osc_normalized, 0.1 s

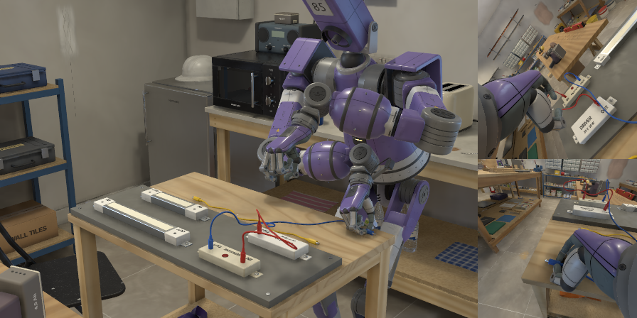R 336 249 -4, 3 47 -88, 100 -7 0, 0, tips 18 34 106, 19 56 107, 7 43 68, -10 40 61. L 582 166 187, 16 18 -97, -98 18 -13, 12, tips 18 -28 107, 17 -66 108, 6 -43 74, -10 -40 66. Base. Camera 1595 1092 689, -65 -69 -31, -72 69 -1

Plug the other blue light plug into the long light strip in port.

[0.000, 0.000, 0.011, 0.000, 0.000, 0.000, 0.99, 0.003, 0.019, -0.011, 0.003, -0.014, -0.010, 0.000, 0.000, 0.000, 0.000, 0.000, 0.000, 0.000, 0.000, 0.000, 0.000, 0.000, 0.000, 0.74, 0.000, 0.000, 0.000, 0.000, 0.000, 0.000, 0.000, 0.000, 0.000, 0.000, 0.000, 0.000, 0.000, 0.000, 0.000]
